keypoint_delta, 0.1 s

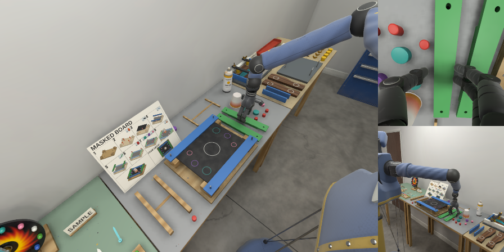R 316 857 840, -1 100 -1, -64 -1 -77, 58, tips 0 -41 177, 15 39 178, -15 40 178. Base. Camera 1773, -5 74 67, 100 7 0

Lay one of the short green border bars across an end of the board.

R499506499503499505497499498t500499500i500500500m500500500 B500500500
